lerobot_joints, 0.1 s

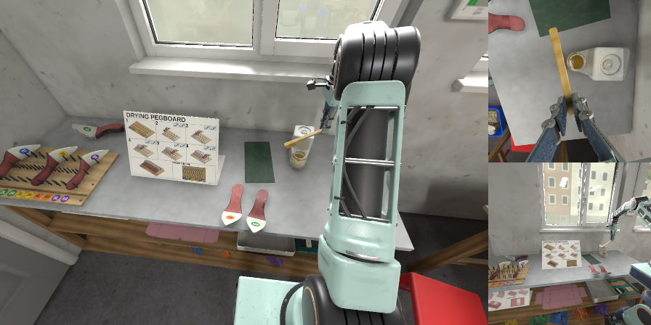R joints 0 45 -16 66 8 69 69, 641 -107 272, 1 -6 -100, 99 13 0, 13. Torso joints 409. Base. Head 6 49. Camera -2 142 762, 66 7 -75, 10 -99 0
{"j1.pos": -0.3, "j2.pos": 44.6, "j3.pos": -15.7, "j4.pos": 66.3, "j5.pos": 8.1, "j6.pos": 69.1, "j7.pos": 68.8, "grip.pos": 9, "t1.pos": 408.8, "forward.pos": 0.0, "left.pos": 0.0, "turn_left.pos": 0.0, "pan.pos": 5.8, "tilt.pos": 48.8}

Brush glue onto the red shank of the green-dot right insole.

{"j1.pos": -0.5, "j2.pos": 44.6, "j3.pos": -15.8, "j4.pos": 66.4, "j5.pos": 8.0, "j6.pos": 69.1, "j7.pos": 69.0, "grip.pos": 6, "t1.pos": 408.8, "forward.pos": 0.1, "left.pos": -10.1, "turn_left.pos": 0.0, "pan.pos": 5.6, "tilt.pos": 48.7}
